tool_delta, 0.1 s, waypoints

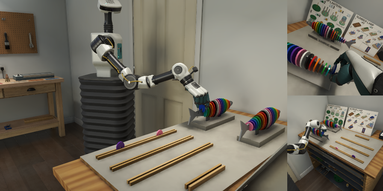R 303 311 1124, 20 97 14, 62 -2 -78, 21, tips 14 22 124, 15 72 125, 7 45 63, -10 43 56, -22 42 51. Base. Camera 439, 0 22 98, 100 1 0

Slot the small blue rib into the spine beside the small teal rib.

R499499509500500500485t501511498i501488498m500500500r500499500l501499501 B501499500
